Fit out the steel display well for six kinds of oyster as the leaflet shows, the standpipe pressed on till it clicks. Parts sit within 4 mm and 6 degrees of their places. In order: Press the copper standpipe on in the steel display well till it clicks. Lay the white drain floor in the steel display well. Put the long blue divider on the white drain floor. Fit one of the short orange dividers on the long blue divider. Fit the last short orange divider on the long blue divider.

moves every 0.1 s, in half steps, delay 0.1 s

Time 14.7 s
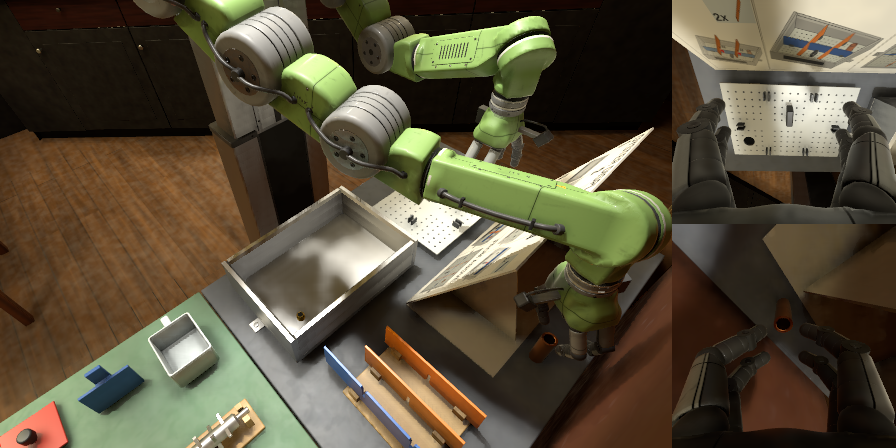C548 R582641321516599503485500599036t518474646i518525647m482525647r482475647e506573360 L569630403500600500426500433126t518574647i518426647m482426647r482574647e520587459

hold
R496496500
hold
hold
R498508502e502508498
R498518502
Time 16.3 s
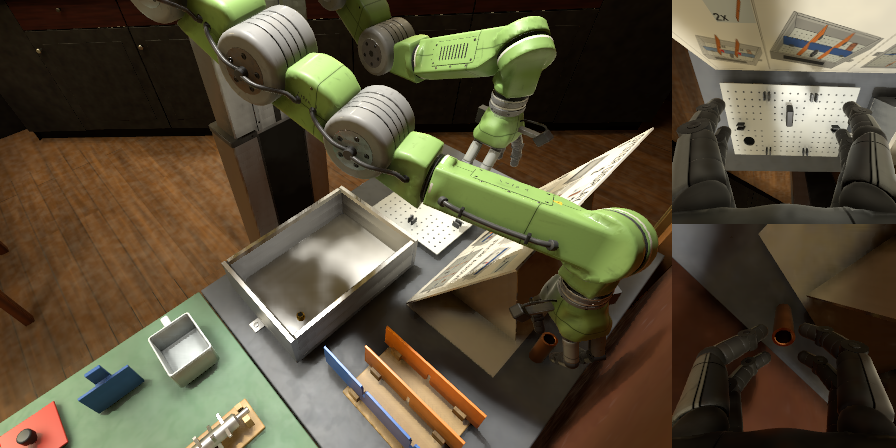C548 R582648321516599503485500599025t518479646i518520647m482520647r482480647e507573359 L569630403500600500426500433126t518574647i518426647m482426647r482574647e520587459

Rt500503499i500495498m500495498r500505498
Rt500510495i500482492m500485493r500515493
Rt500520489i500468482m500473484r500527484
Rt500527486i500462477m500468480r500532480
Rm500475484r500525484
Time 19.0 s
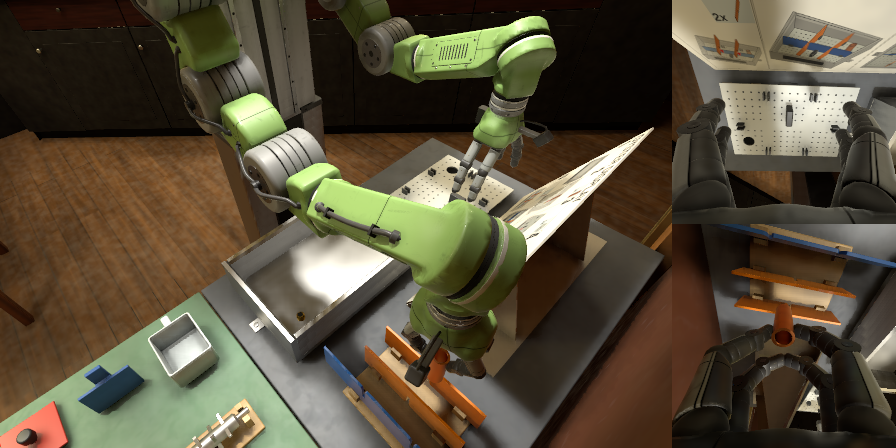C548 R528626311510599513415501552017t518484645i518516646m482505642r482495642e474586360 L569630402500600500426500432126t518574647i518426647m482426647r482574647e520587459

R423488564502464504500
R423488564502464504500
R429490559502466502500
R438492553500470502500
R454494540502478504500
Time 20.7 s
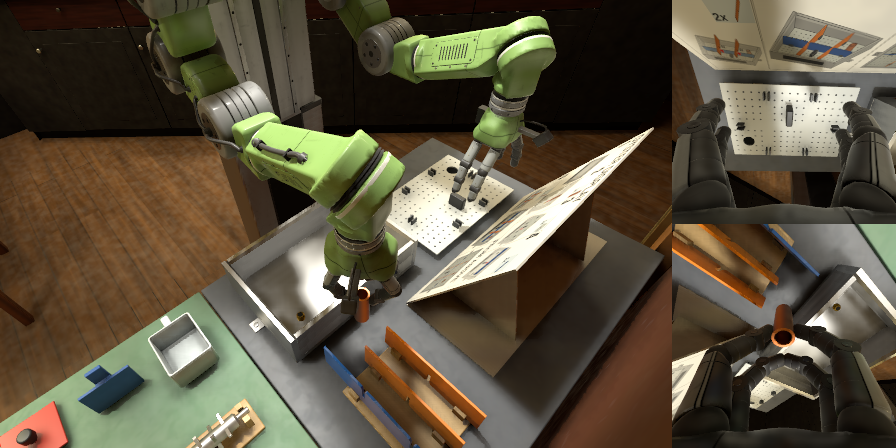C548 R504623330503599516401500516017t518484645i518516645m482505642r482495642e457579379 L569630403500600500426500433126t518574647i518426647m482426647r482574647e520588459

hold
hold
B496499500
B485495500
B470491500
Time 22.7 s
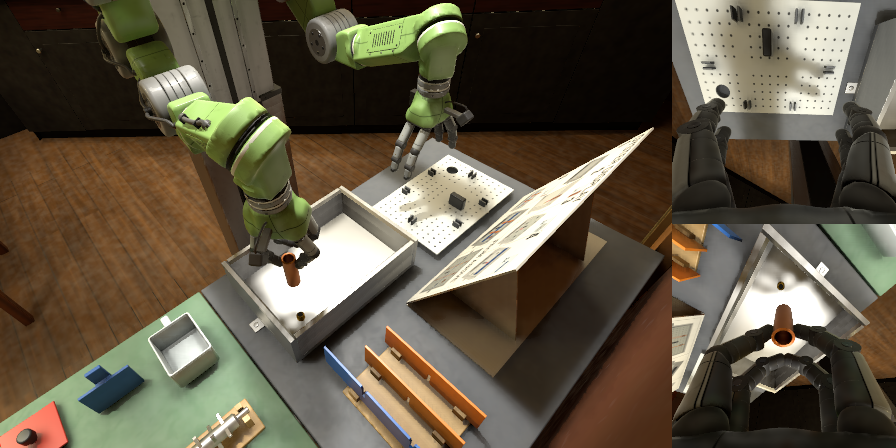C548 R475623347503599516401500516017t518484645i518516645m482505642r482495642e428580396 L540630419500600500426500433126t518574647i518426647m482426647r482574647e492588476

R502502500i500462478
R500510502
R498522502498500500500
R498534502
R500540498496500498500e498524502
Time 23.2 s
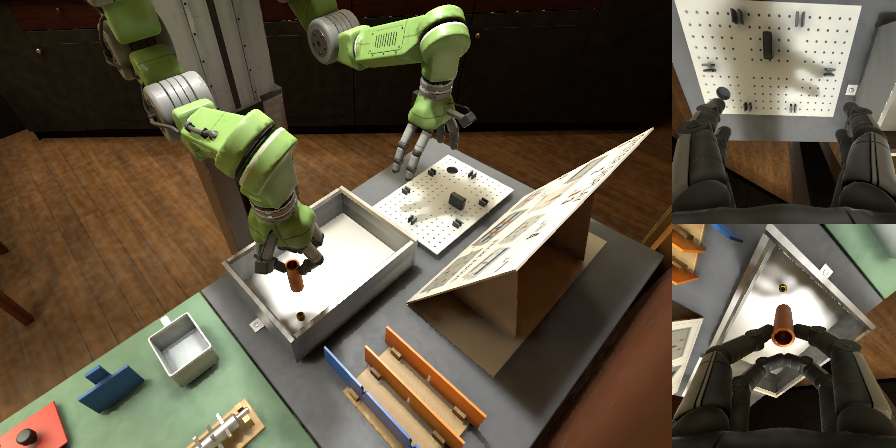C548 R476628347502599516401500516017t518484645i518516646m482505642r482495642e429583396 L541630419500600500426500433126t518574647i518426647m482426647r482574647e492588476

R504534498
R502524500
R500510500
hold
R498498502
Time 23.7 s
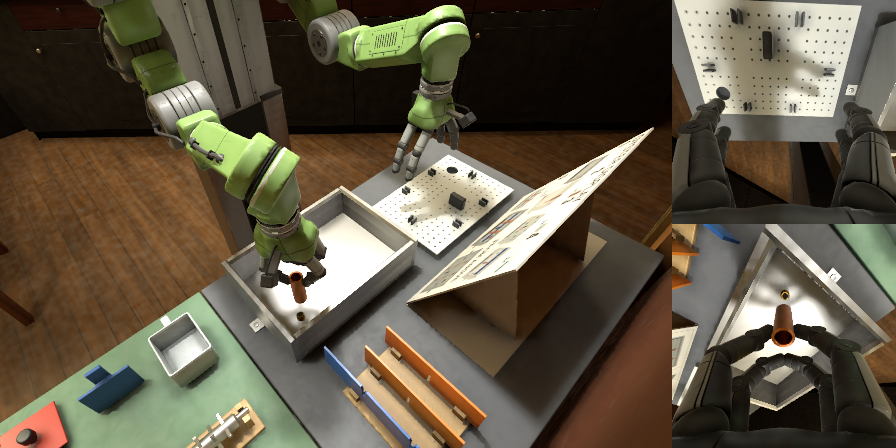C548 R477633346503599515401501516017t518484645i518516646m482505642r482495642e428586397 L541630419500600500426500432126t518574647i518426647m482426647r482574647e492588476

hold
hold
hold
R498514494
R493530488
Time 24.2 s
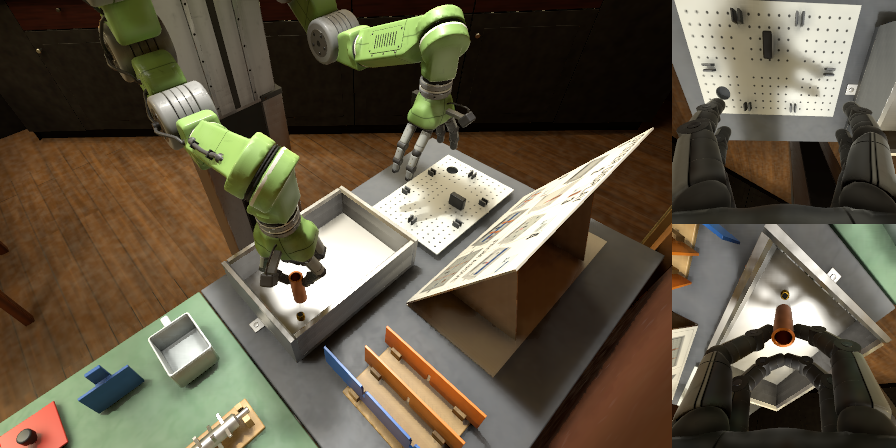C548 R477635346503599514401501516017t518484645i518516646m482505642r482495642e428587396 L541630419500600500426500433126t518574647i518426647m482426647r482574647e492588476

R493540488
R494540490
R496532494498500500500
R498522500
R498516502
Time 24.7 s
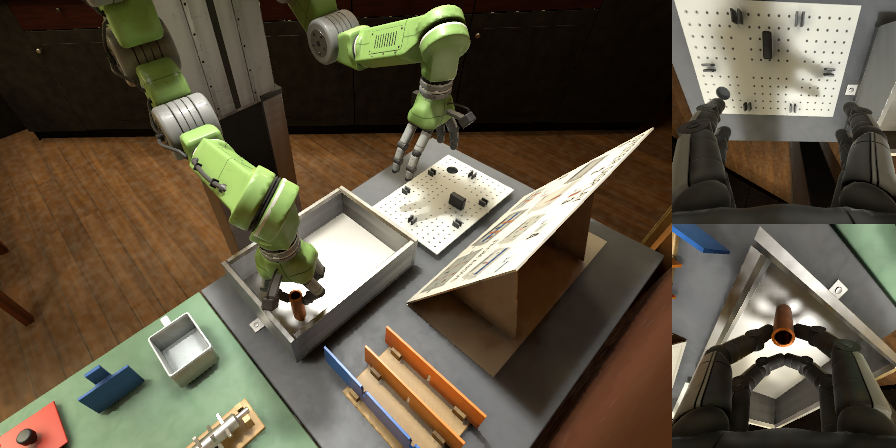C548 R476644343503599514401500516017t518484645i518516646m482505642r482495642e428592396 L541630419500600500426500433126t518574647i518426647m482426647r482574647e492588476

R498514502
R500512502
R500512502
R498510502
hold
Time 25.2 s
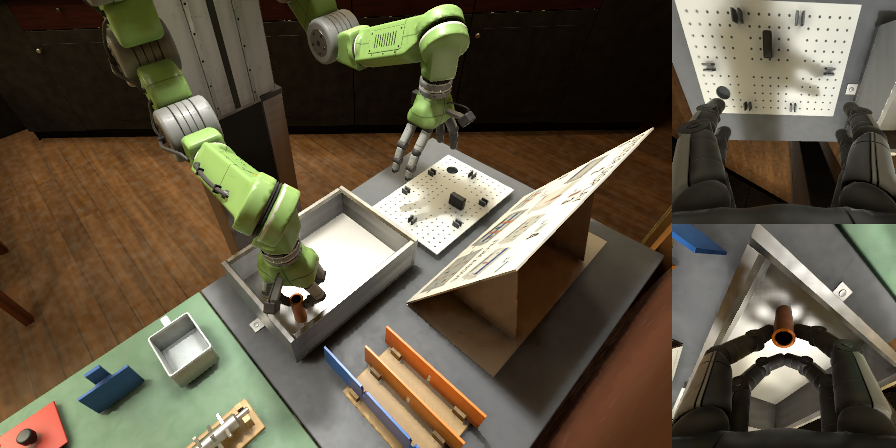C548 R476646343503599513401501516016t518484645i518516645m482505642r482495642e428593396 L541630419500600500426500433126t518574647i518426647m482426647r482574647e492588476

hold
R498504502
R498500502
R498498502
R498496502
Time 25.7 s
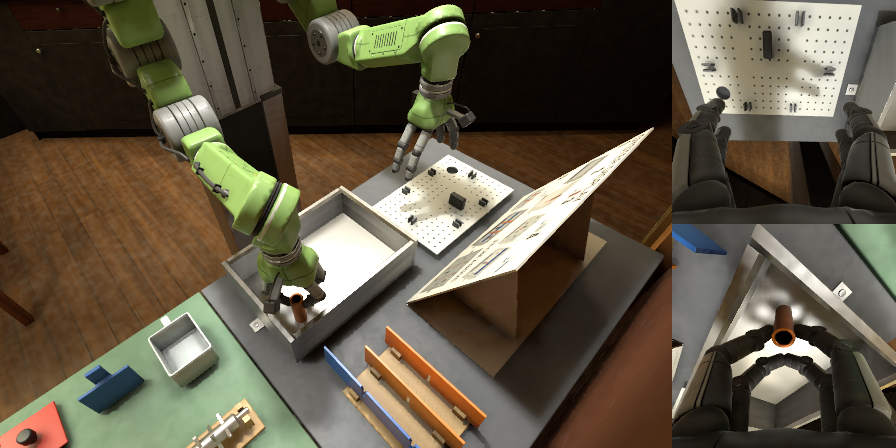C548 R476646343503599514401500516016t518484645i518516646m482505642r482495642e428593396 L541630419500600500426500433126t518574647i518426647m482426647r482574647e492588476

R498496502
R498496502
hold
hold
R498498502t500514494i500479491m500486493r500514493 L500500502500488500500t500494500i500506500m500506500r500494500
Rt500501500i500499500m500499500r500501500 L502502500500476500500t500489500i500511500m500511500r500489500
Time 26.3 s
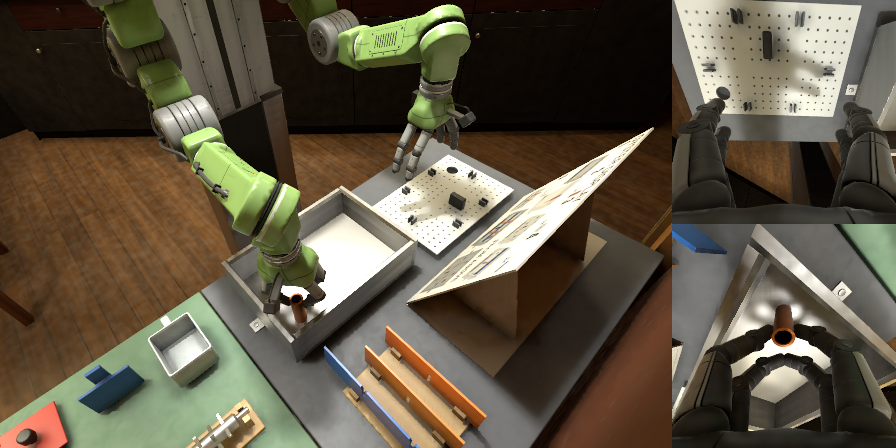C548 R476646343503599514401500516017t518484645i518516646m482505642r482495642e428593396 L541630419500600500428500430126t518572647i518428647m482428647r482572647e492588476

R498500502t500499500i500501500m500501500r500499500 L506504500500460500500t500489500i500511500m500511500r500488500
R498498502t500499500i500501500m500501500r500499500 L508506498500446502500t500491500i500511500m500511500r500489500
R498484500t500499499i500501499m500501499r500499499 L510506498502436502500t500494500i500511500m500511500r500489500
R498466496t500498500i500502500m500502500r500498500 L512506497502434502500t500495500i500511500m500511500r500489500e512506489
R491444480498500500500t500494500i500506500m500512502r500488502e504486494 L510506498500436502500t500495500i500511500m500511500r500489500e510502492
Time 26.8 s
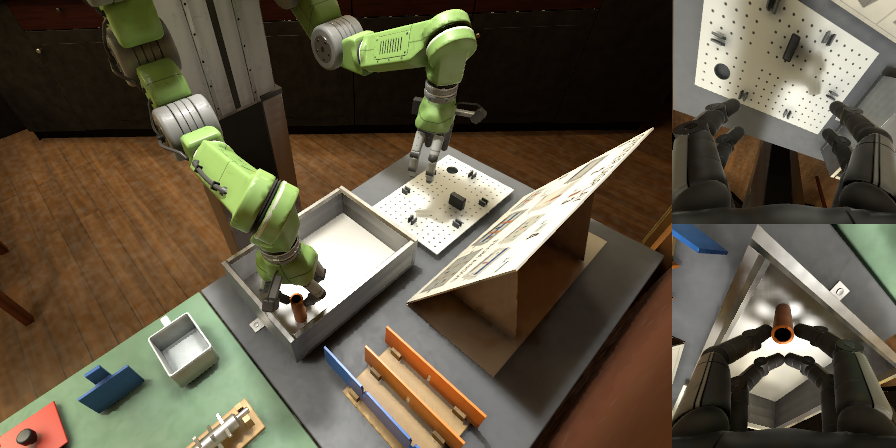C548 R476642343503599514401501516023t518480645i518519646m482508642r482492642e428591396 L543632418498600501471500404095t518557647i518446647m482446647r482553647e494590473

R482436463496500502500t500493500m500514503r500486503 L510506498500436502500t500493500i500511500m500511500r500489500
R475446437494500502500t500496501m500513503r500487503e510458463 L510504498500436502500t500492500i500511500m500511500r500489500e508506494
R468464419494500502500t500500501m500508502r500492502 L510504498500434500500t500491500i500511500m500511500r500489500e508508494
R464476412492500502500 L510506498500434500500t500491500i500512500m500512500r500488500e508512494
R462482412490500502500 L510508498500436502500t500491500i500505500m500505500r500495500e508512494
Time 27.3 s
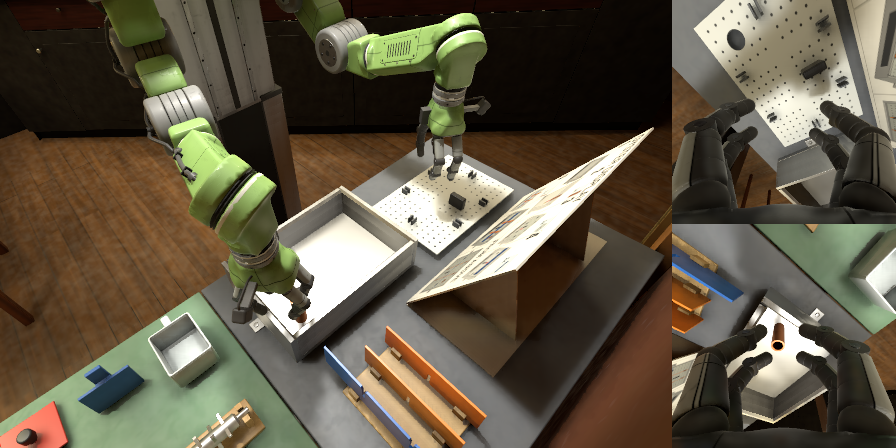C548 R469631325501600509401500516033t518475647i518524646m482523646r482477646e431583386 L546634417497600499530500405065t518545647i518463647m482463647r482536647e497592471

R464480412490500502500m500501501r500498501 L510504498498436502500t500492500i500505500m500505500r500495500e508504496
R464482416490500502500 L510506498498436500500t500490500
R469482425490500500500m500501500 L508506498498436500500t500494499i500512498m500512498r500488498
R473486439492500500500 L510506500498434502500t500498500i500502500m500502500r500499500
R480490457494500500500 L510506500498434502500t500496499i500503499m500503499r500497499
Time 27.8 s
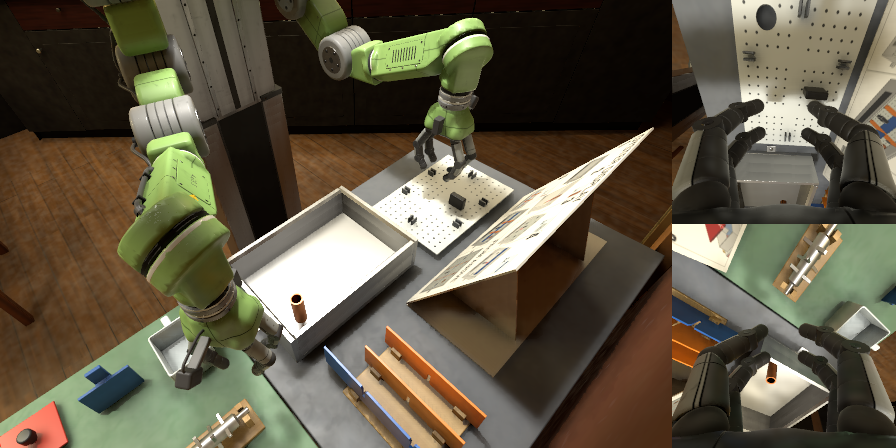C548 R460627303500600502401500516033t518475647i518524646m482525646r482475647e432579372 L549636416497600496579500439044t518533647i518473646m482473646r482527646e498596470

R489492474494500500500 L510506498498436500500t500498500i500496500m500496500r500504500
R493496488 L510506498498436500500i500497500m500497500r500503500
L510506500498434500500
R500498504 L510506500498434500500
L510506500498436500500
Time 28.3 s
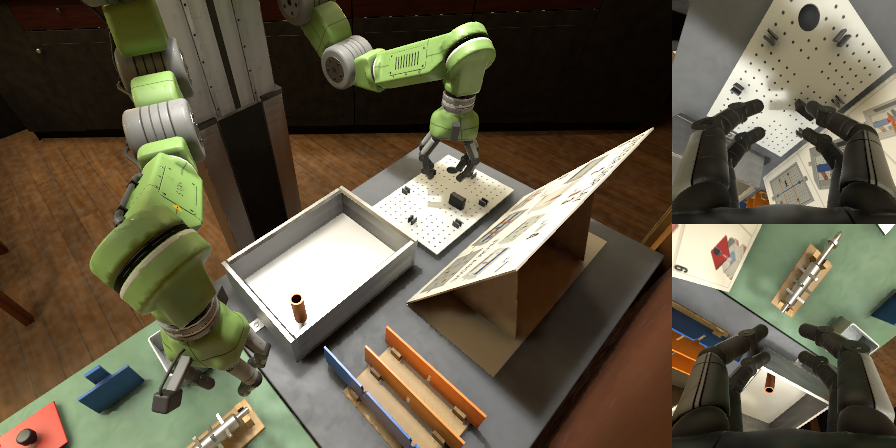C548 R458626300500600500401500516033t518475647i518524646m482525646r482475647e431579370 L552638415500600493600500496046t518532646i518469646m482469646r482531646e499601469

L510506498498436500500
L510506498498436500500
L510506498498436498500
L510506498498434498500
L508506498498434500500
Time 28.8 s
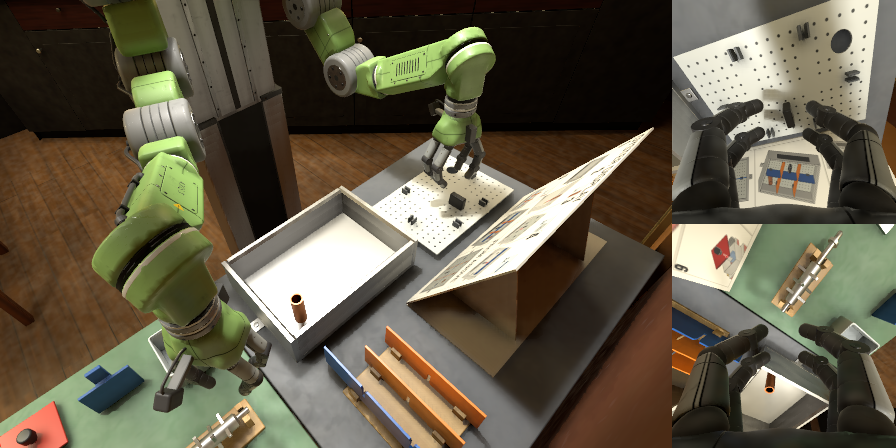C548 R459626300500600500401500516033t518475647i518524646m482525646r482475647e431579370 L555640414505600493585500553046t518531646i518469646m482469646r482531646e500605468

L510504498498436500500
L510504498498436498500
L510506498500434498500
L510506498500434498500
L510506498500436498500
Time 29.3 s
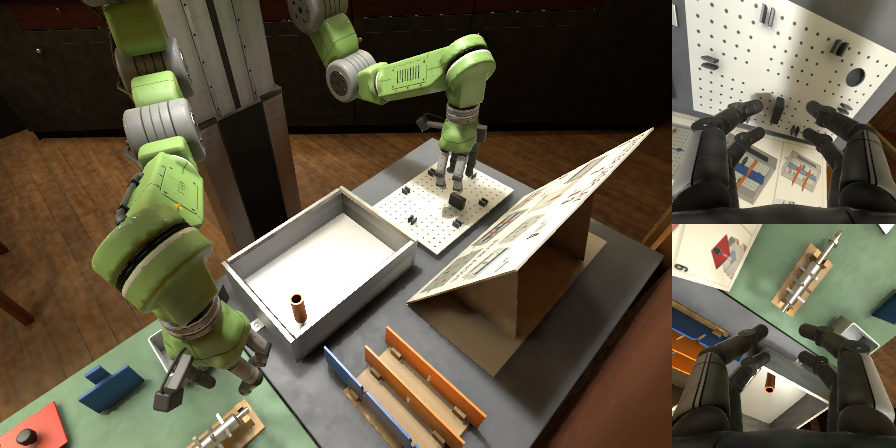C548 R459626300500600500401500516033t518475647i518524646m482525646r482475647e431579370 L558642413509600496539500592046t518531646i518469646m482469646r482531646e502607466

L510506498498436498500
L510506498498434496500
L510504498500436496500
L510504498500436498500
L510506498500436498500
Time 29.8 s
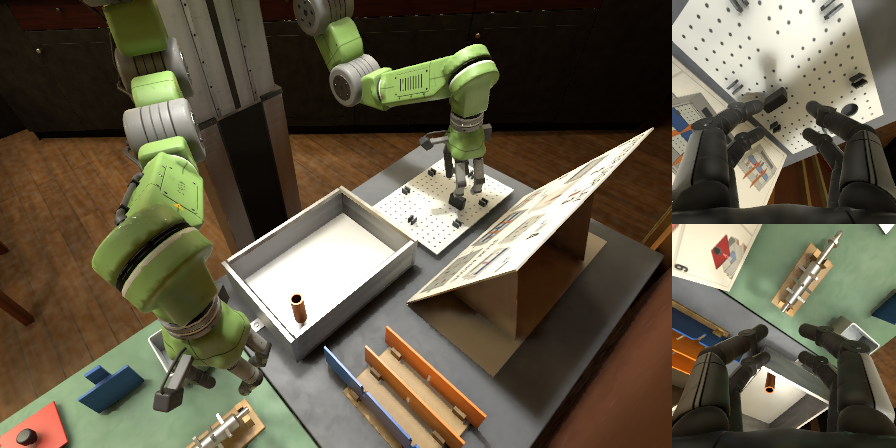C548 R459626300500600500401500516033t518475647i518524646m482525646r482475647e431579371 L561643412512599502480500598046t518532646i518469646m482469646r482531646e504608463

L510506498500436498500
L510504498500442498500
L508504498500452500500
L504502500500466500500
L502500502500480498500
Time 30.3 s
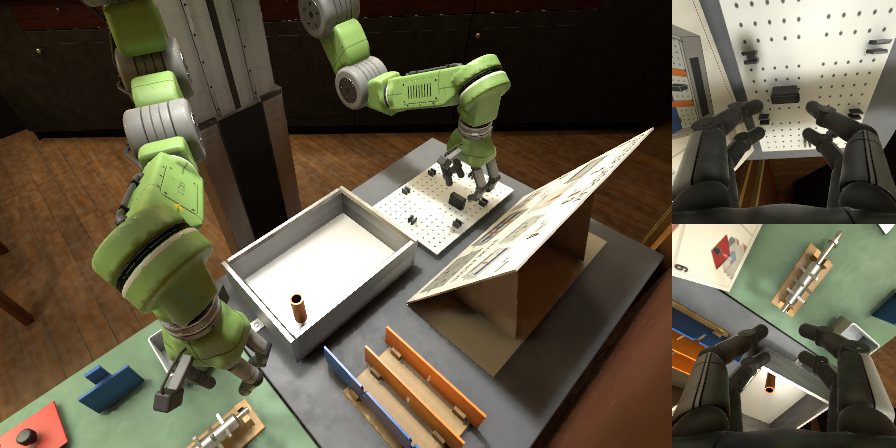C548 R459626300500600500401500516033t518475647i518524646m482525646r482475647e431579371 L564645411510599508437500577046t518531646i518469646m482469646r482531646e507607459

L500500502500490498500
hold
hold
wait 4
L500498504
hold
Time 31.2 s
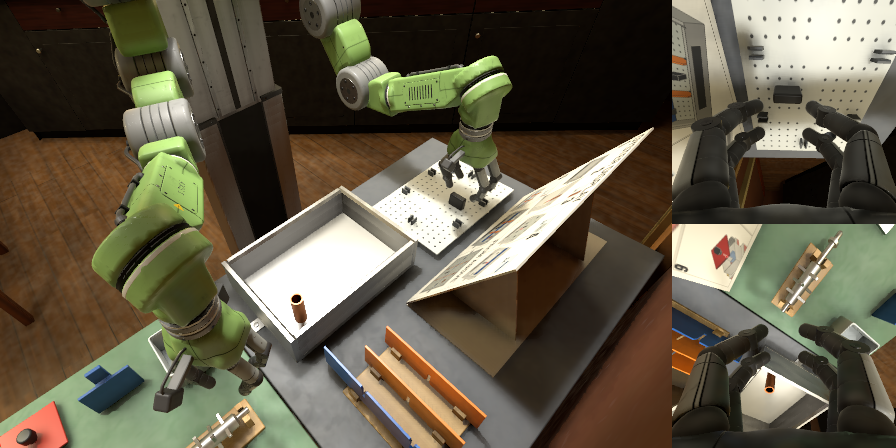C548 R459626300500600500401500516033t518475647i518524646m482525646r482475647e431579371 L564645411511599509433500574046t518531646i518469646m482469646r482531646e507607459

hold
hold
L498508502
L496518502
L496524502
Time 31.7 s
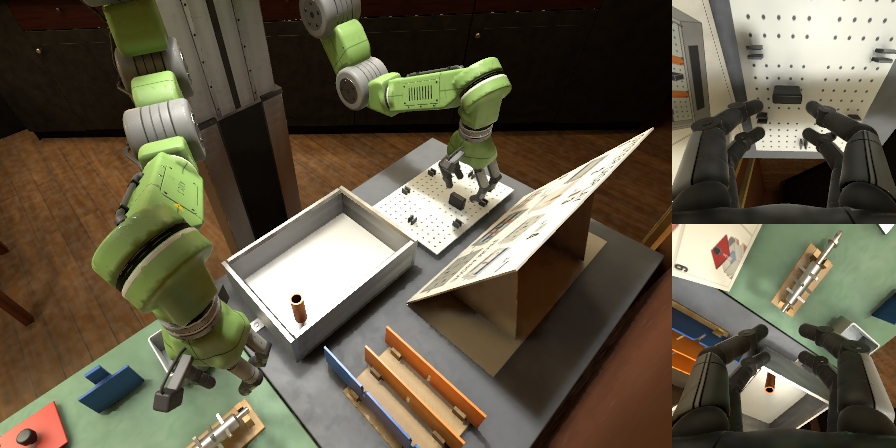C548 R459626300500600500401500516033t518475647i518524646m482525646r482475647e431579371 L564647411510599509433500574046t518531646i518469646m482469646r482531646e507608459

L498526502
L498522502500500500500
L498516504
hold
L500500502
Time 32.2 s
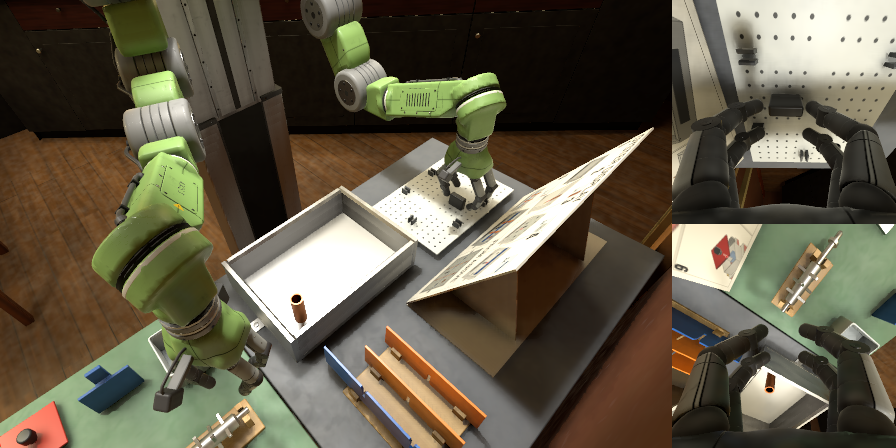C548 R459626300500600500401500516033t518475647i518524646m482525646r482475647e431579371 L563652411510599509433500574046t518531646i518469646m482469646r482531646e506609460

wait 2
Lt500498500i500502500m500502500r500498500
Lt500492500i500508500m500508500r500492500
Lt500488500i500511500m500511500r500489500
Lt500488500i500511500m500511500r500489500
Lt500496498i500506498m500506498r500494498
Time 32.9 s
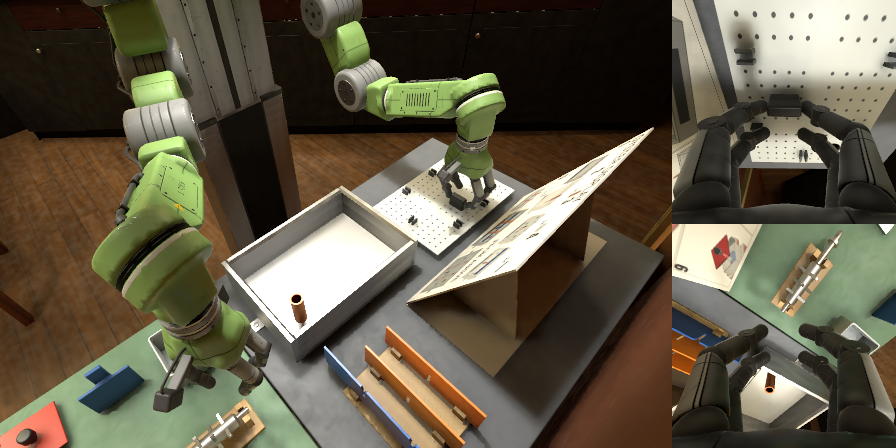C548 R459626300500600500401500516033t518475647i518524646m482525646r482475647e431579371 L563652411510599509433500574033t518524647i518475647m482479646r482521646e506609460

Lt500486494i500523491m500518492r500482492
Lt500476488i500537481m500530484r500470484
Lt500473487i500539479m500528484r500472484
Lt500469486i500542478m500521489r500479489
hold
L498494502
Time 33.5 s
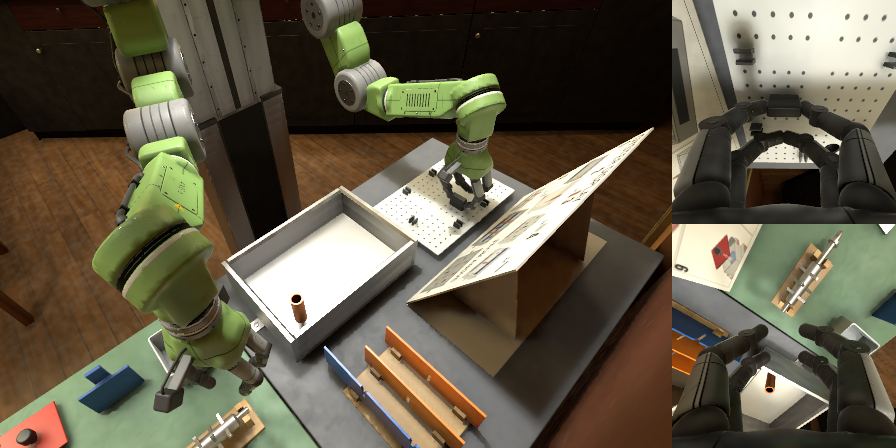C548 R459626300500600500401500516033t518475647i518524646m482525646r482475647e431579371 L563652411510599509433500574030t518522646i518476646m482495640r482505640e506609460

L498478502
L500458502
L498430500500502502500
L490406498500508502500
L473406489500526500500
